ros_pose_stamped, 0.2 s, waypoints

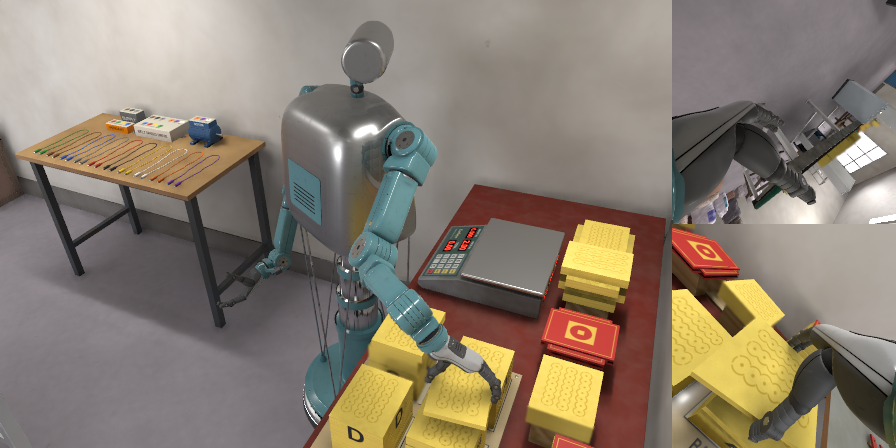R -208 -698 1003, 0 -3 -100, 59 -81 3, 96, tips 15 -23 116, 21 111 121, 4 112 122. L -379 236 740, -92 2 39, 39 1 92, 96, tips 15 12 123, 21 -106 124, 4 -106 125. Base. Camera -810 -1246 1933, 43 72 -54, 83 -55 -7
right_pose: {position: {x: -0.2077, y: -0.6976, z: 1.0031}, orientation: {x: 0.950, y: 0.310, z: -0.003, w: 0.016}}
right_gripper: {position: 0.0960}
right_thumb: {thumb_x: 0.0154, thumb_y: -0.0233, thumb_z: 0.1160}
right_index: {index_x: 0.0213, index_y: 0.1113, index_z: 0.1206}
right_middle: {middle_x: 0.0039, middle_y: 0.1118, middle_z: 0.1219}
left_pose: {position: {x: -0.3793, y: 0.2364, z: 0.7395}, orientation: {x: 0.382, y: -0.399, z: -0.589, w: 0.590}}
left_gripper: {position: 0.0960}
left_thumb: {thumb_x: 0.0152, thumb_y: 0.0120, thumb_z: 0.1231}
left_index: {index_x: 0.0212, index_y: -0.1057, index_z: 0.1242}
left_middle: {middle_x: 0.0041, middle_y: -0.1062, middle_z: 0.1253}
base: {forward: 0.0000, left: 0.0000, turn_left: 0.000}

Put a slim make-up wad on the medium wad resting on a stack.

right_pose: {position: {x: -0.2396, y: -0.7068, z: 0.9911}, orientation: {x: 0.967, y: 0.256, z: -0.004, w: 0.015}}
right_thumb: {thumb_x: 0.0150, thumb_y: -0.0224, thumb_z: 0.1162}
right_index: {index_x: 0.0214, index_y: 0.1076, index_z: 0.1222}
right_middle: {middle_x: 0.0038, middle_y: 0.1109, middle_z: 0.1221}
base: {forward: 0.0001, left: 0.0001, turn_left: 0.000}
